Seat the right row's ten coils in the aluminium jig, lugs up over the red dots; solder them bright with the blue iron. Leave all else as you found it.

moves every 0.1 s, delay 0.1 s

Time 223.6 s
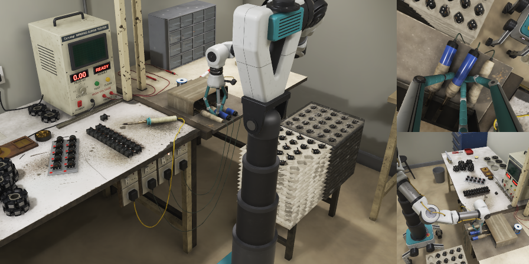C531 R518754725500600500426500433017t500470700i506505700m494505700e590653680

Rt500540484i458475471m542474471
Rt500543482i454472466m546472466
Ri455472467m545472467
Rt500540484
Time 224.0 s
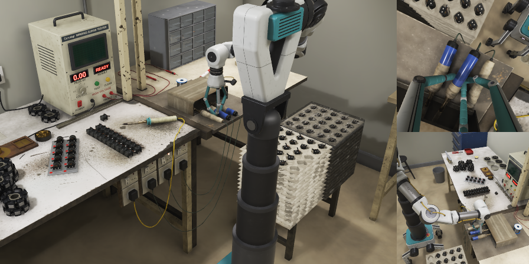C531 R518754725500600500426500433012t500475698i503505699m497505699e590653680

hold
hold
hold
hold
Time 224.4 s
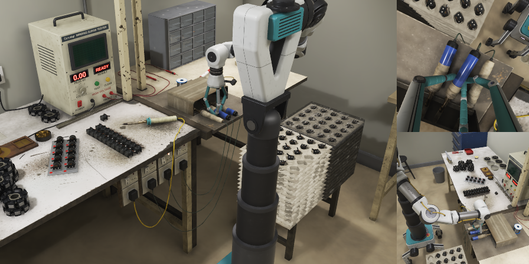C531 R518754725500600500426500433011t500475698i503505699m497505699e590653680

R500497499
hold
hold
R503491495499500499500
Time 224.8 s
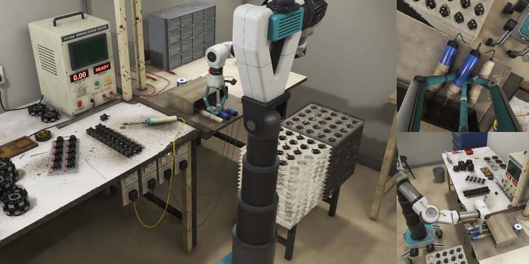C531 R518754725500600500426500433011t500475698i503505699m497505699e590653680

R508486491498500498500
R516481482496500497500
R524481474496500496500
R529481467495500495500
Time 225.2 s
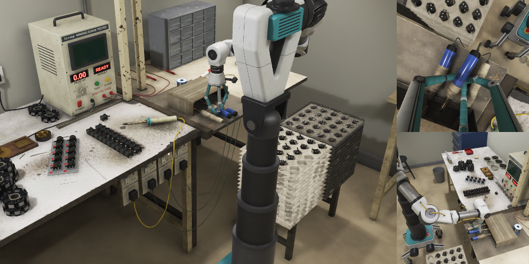C531 R520750723502600498426500433011t500475698i503505699m497505699e593651680

R531481464495500495500
R528478462494500495500
R522475462494500494500
R503468465494500494500
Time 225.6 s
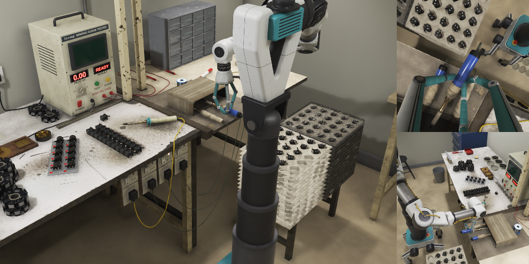C531 R530744711507599493426500433011t500475698i503505699m497505699e603648680

R483463469494500495500
R468460474495500496500
R464462476495500496500
R470469481496500496500
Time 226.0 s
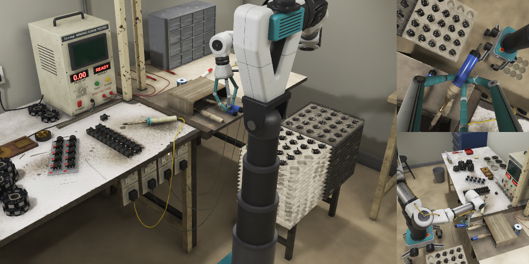C531 R528733700513598486426500433011t500475698i503505699m497505699e602646682

R478476486
R489486492
hold
hold
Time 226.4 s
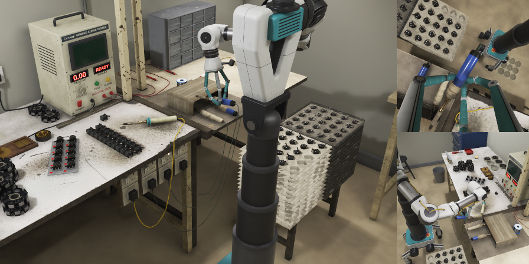C531 R520724695516597483426500433012t500475698i503505699m497505699e594647683

hold
hold
hold
R500499499
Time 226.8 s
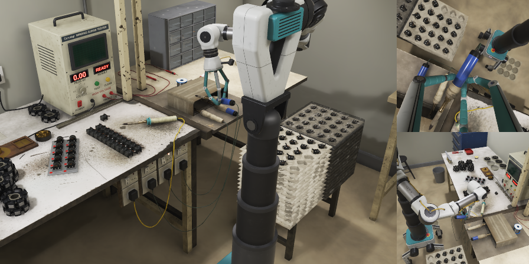C531 R520724695516597482426500433011t500475698i503505699m497505699e594647683

hold
hold
R500499498
hold
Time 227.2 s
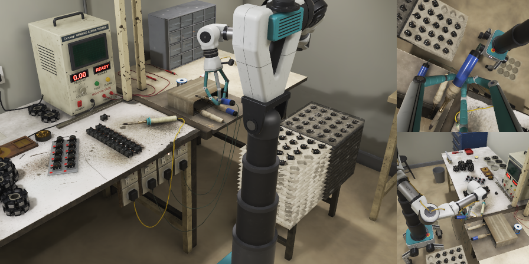C531 R520724695516597482426500433011t500475698i503505699m497505699e594647683

hold
hold
hold
hold
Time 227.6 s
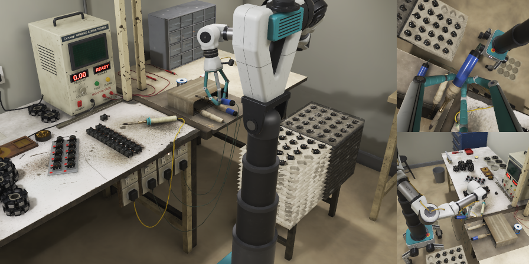C531 R520724695516597482426500433011t500475698i503505699m497505699e594647683

hold
hold
hold
hold
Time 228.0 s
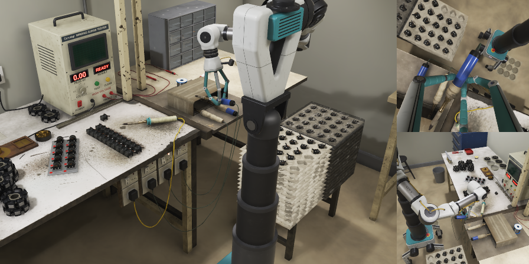C531 R520724695516597482426500433011t500475698i503505699m497505699e594647683

B504499505
B512498515
B523496530
B534495544
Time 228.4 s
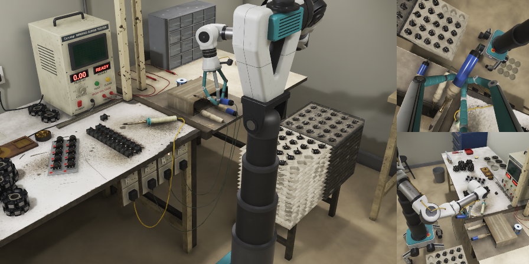C531 R517724695516597483427500432011t500475698i503505699m497505699e590647686

B543494556
B551493565
B556493573
B559493577
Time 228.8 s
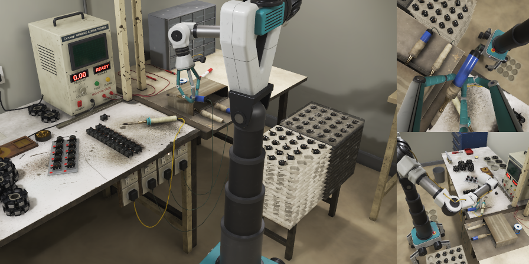C531 R486724703519597485438500421011t500475698i503505699m497505699e560647704

B560494578
B559494576
B554494571
B548494562
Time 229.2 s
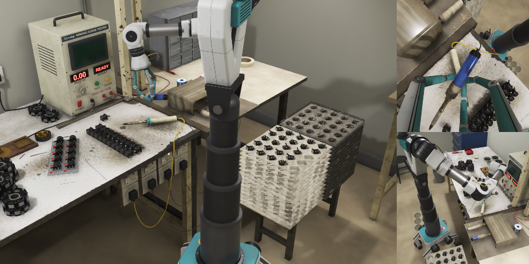C531 R440724704522597490457500410011t500475698i503505699m497505699e512647721

B540495552
B530496540
B519497526
hold
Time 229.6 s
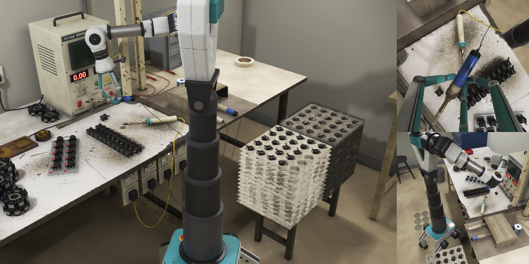C531 R407724698523597493472500404011t500475698i503505699m497505699e477647727

hold
hold
hold
hold
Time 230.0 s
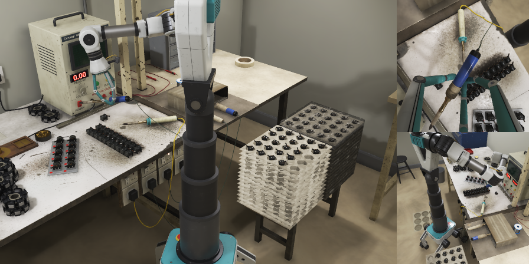C531 R404724697523597494474500404011t500475698i503505699m497505699e473647727

hold
hold
hold
hold
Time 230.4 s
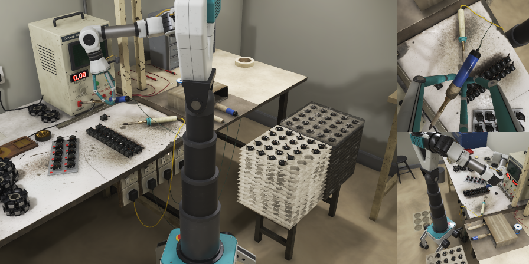C531 R404724697523597494473500404011t500475698i503505699m497505699e473647727

hold
hold
hold
hold
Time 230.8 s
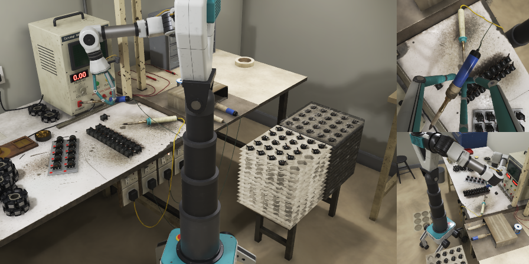C531 R404724697523597494473500404011t500475698i503505699m497505699e473647727

hold
hold
hold
hold
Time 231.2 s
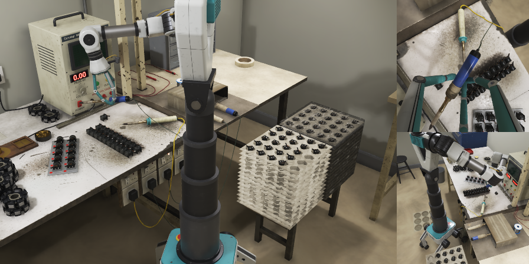C531 R404724697523597494473500404011t500475698i503505699m497505699e473647727

hold
hold
R494500492500499500500
R486502485
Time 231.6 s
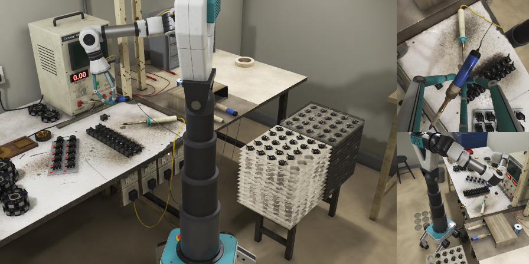C531 R404724697523597494473500404011t500475698i503505699m497505699e473647727

R475504474500497499500
R467506467500497499500
R462507461500496499500
R459508460500496499500
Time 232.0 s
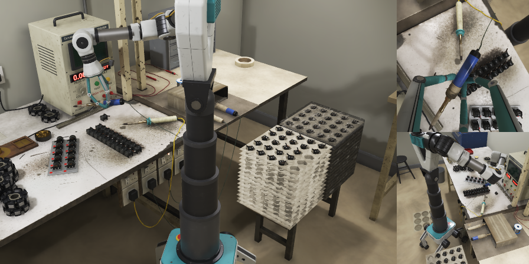C531 R397726691524597494476500403011t500475698i503505699m497505699e465649721

R458508459500495499500
R458508459500495499500
R461507461500495500500
R465506464500496500500
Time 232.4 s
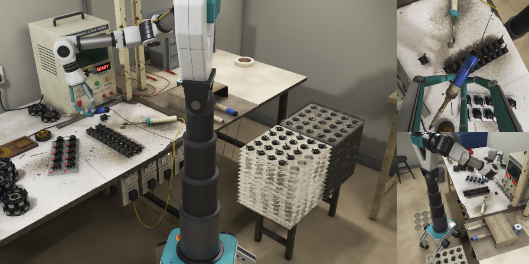C531 R383729677527596495481500402011t500475698i503505699m497505699e448651708

R472505472501497500500
R480503479501498500500
R489501488
hold
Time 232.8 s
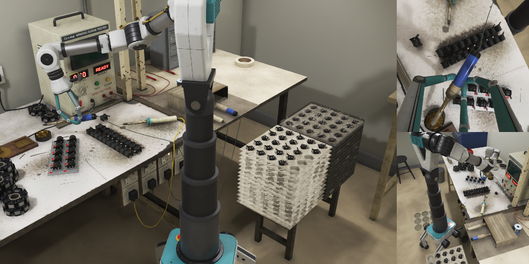C531 R372732667528596496485500401011t500475698i503505699m497505699e437650696

R500498499500500501500
hold
hold
hold
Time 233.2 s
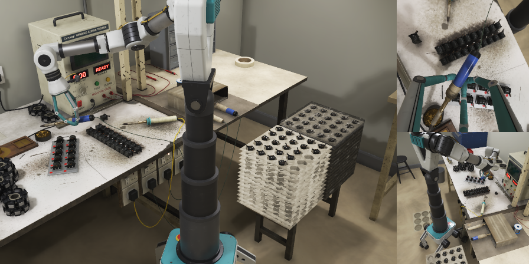C531 R371732666527596496486500401011t500475698i503505699m497505699e436650695

hold
hold
R500508500
R499518501
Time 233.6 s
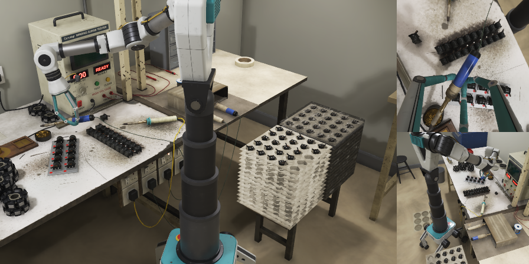C531 R371732666527596496486500401011t500475698i503505699m497505699e436650695

R500522500
R503518499
R507510498
R510503498
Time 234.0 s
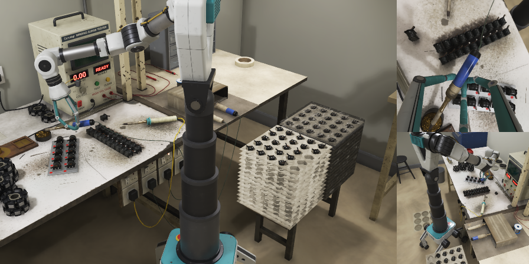C531 R370738666527596496485500401011t500475698i503505699m497505699e436651693

R511495498
R511489496
R516480491
R523475485500500499500
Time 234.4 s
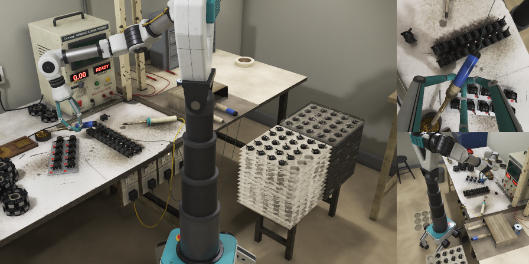C531 R373739666527596496485500401011t500475698i503505699m497505699e438652695

R535478474500500498500
R546486466e522516509
R553493459499500497500e524519506
R555495457e520513508
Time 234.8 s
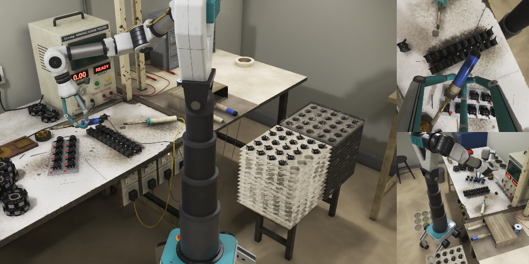C531 R384732659528596496486500401011t500475698i503505699m497505699e444655700

R555495456499500497500e515507508
R555495456499500497500e510502508
R555496457499500497500e510504504
R554497458499500497500
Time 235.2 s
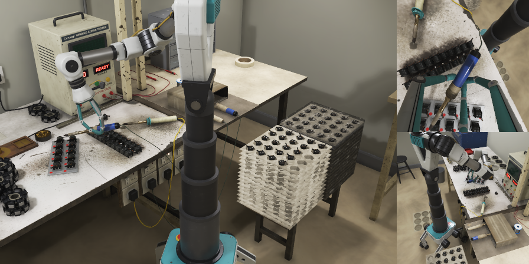C531 R402731644530595496486500401011t500475698i503505699m497505699e450659702

R549505462500500497500
R540514468500500497500
R526522479
R513523489
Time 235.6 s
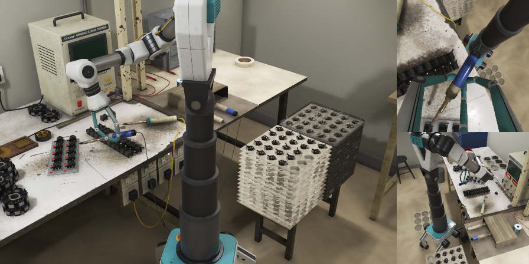C531 R419732631533594496486501401011t500475698i503505699m497505699e454662701

R504517497
hold
hold
hold
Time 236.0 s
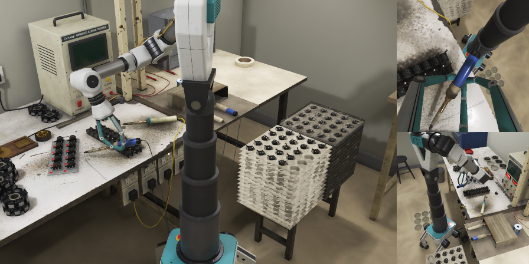C531 R422739629534594495486500401011t500475698i503505699m497505699e456665699

hold
hold
hold
hold
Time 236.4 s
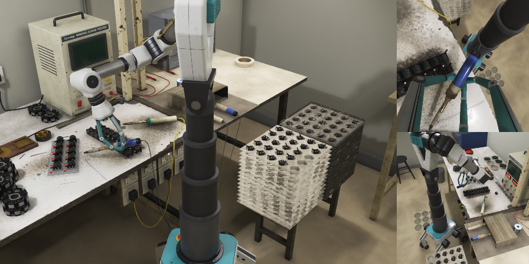C531 R422739629534594495486500401011t500475698i503505699m497505699e456665699

hold
hold
hold
hold
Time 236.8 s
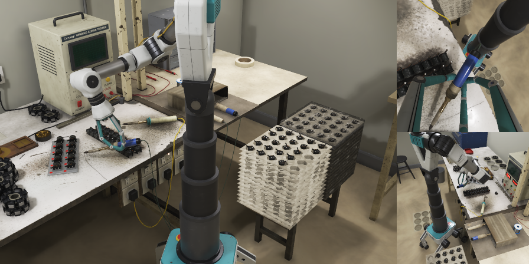C531 R422739629534594495486500401011t500475698i503505699m497505699e456665699

hold
hold
hold
hold
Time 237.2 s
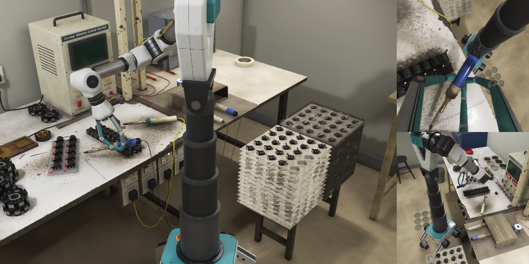C531 R422739629534594495486500401011t500475698i503505699m497505699e456665699

hold
R501506499
R501514500
R502517500
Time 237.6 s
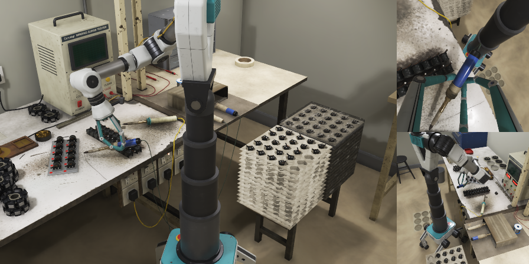C531 R422739629534594495486500401011t500475698i503505699m497505699e456665699

R501513500
R501507499
hold
hold
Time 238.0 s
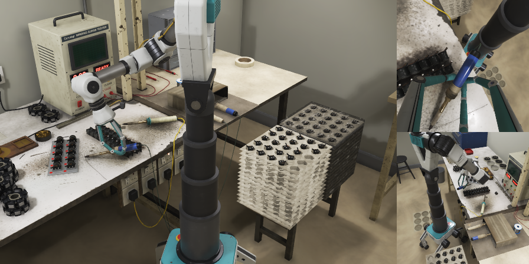C531 R423744629534594495486500401011t500475698i503505699m497505699e457666698

hold
hold
hold
hold
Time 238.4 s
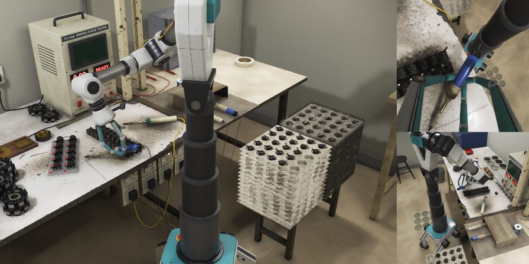C531 R423745629534594495486500401011t500475698i503505699m497505699e457666698

hold
hold
hold
hold
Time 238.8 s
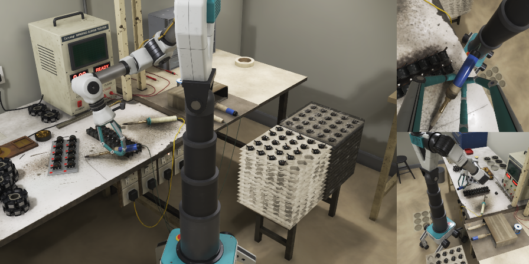C531 R423745629534594495486500401011t500475698i503505699m497505699e457666698

hold
hold
hold
hold
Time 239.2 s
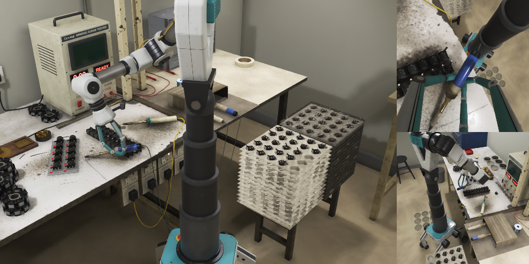C531 R423745629534594495486500401011t500475698i503505699m497505699e457666698

hold
hold
R500497499
R500488499
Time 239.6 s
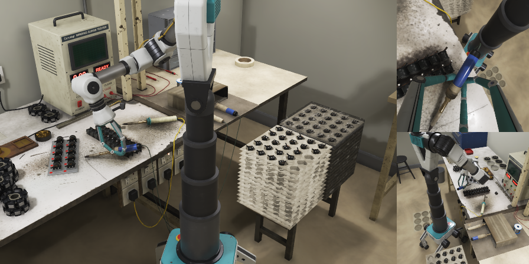C531 R423745629534594495486500401011t500475698i503505699m497505699e457666698

R500478497
R496469490
R491467479
R484475465
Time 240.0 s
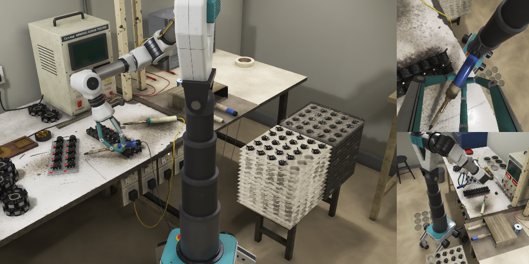C531 R422739628534594495486500401011t500475698i503505699m497505699e456665699

R479485455
R478494451
R478497454
R483499463
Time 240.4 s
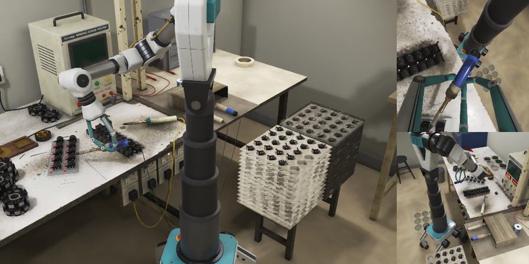C531 R415733615534594495486500401011t500475698i503505699m497505699e447665688

R488499473
R494499485
R498499493
hold
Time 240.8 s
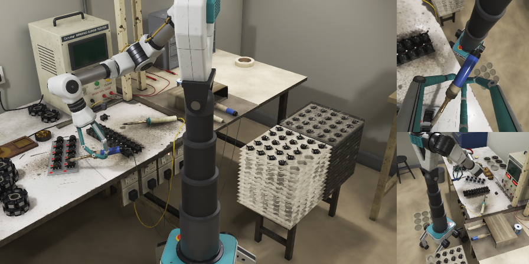C531 R410733605534594496486501401011t500475698i503505699m497505699e441665678

hold
hold
hold
hold
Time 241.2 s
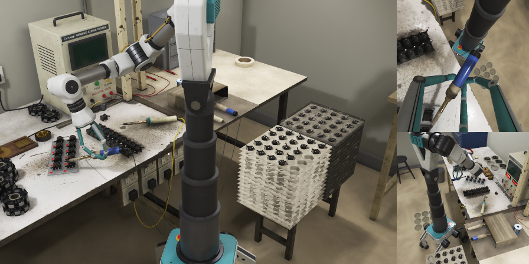C531 R410733605534594495486500401011t500475698i503505699m497505699e441665678

hold
hold
hold
hold
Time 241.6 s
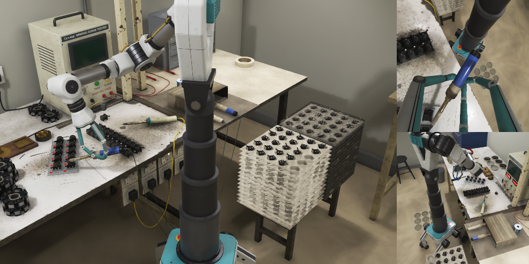C531 R410733605534594495486500401011t500475698i503505699m497505699e441665678

hold
hold
hold
hold
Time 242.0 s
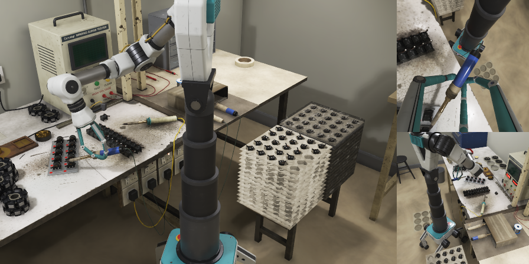C531 R410733605534594495486500401011t500475698i503505699m497505699e441665678

hold
R500500499
R500505498
R500510498
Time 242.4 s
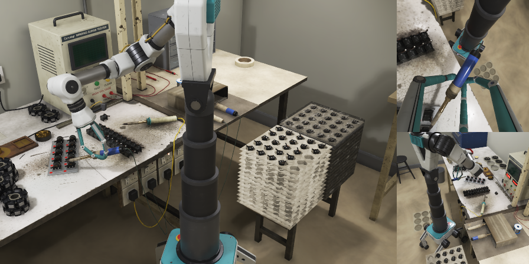C531 R410733605534594495486500401011t500475698i503505699m497505699e441665678

R501512498
R501511499
hold
hold
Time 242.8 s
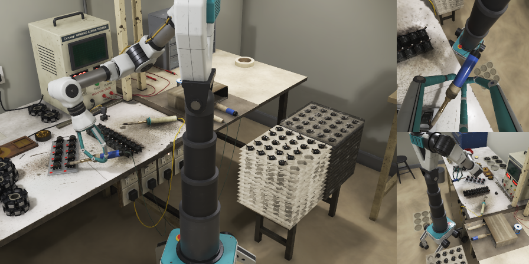C531 R410737604534594495486500401011t500475698i503505699m497505699e441665677

hold
R501499499
hold
hold
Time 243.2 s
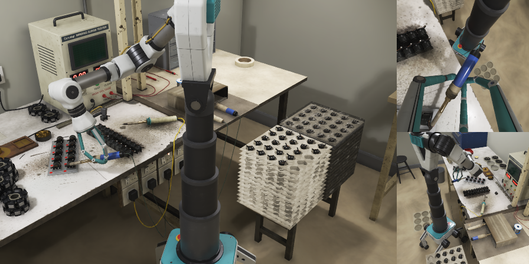C531 R410738604534594495486500401011t500475698i503505699m497505699e442666677

hold
hold
hold
hold
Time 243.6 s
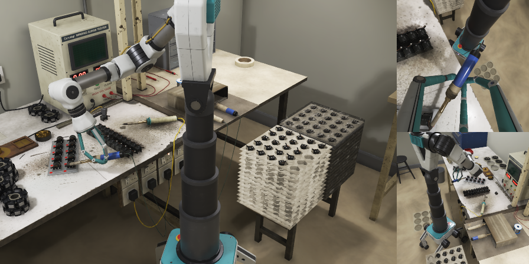C531 R410738604534594495486500401011t500475698i503505699m497505699e442666677

hold
hold
hold
hold
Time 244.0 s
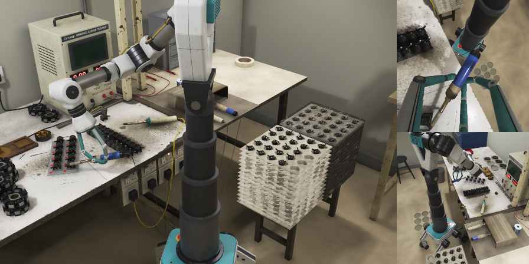C531 R410738604534594495486500401011t500475698i503505699m497505699e442666677

hold
hold
hold
hold
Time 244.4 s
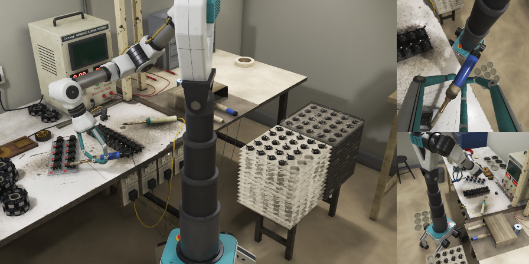C531 R410738604534594495486500401011t500475698i503505699m497505699e442666677

hold
R501497499
R502490502
R505482507
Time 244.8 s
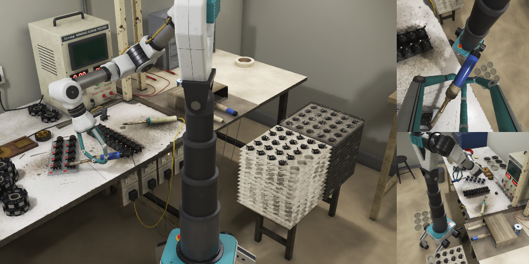C531 R410738604534594495486500401011t500475698i503505699m497505699e442666677

R512483521
R519490536
R525496548
R526500551
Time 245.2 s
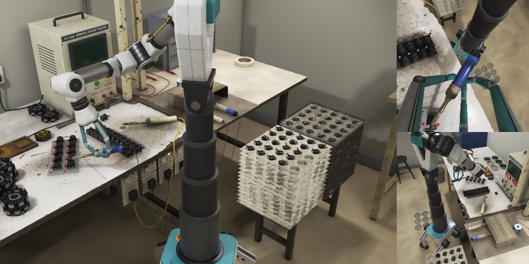C531 R413733610534594495486500401011t500475698i503505699m497505699e444665684

R523508545
R519518534
R512525520
R506527508
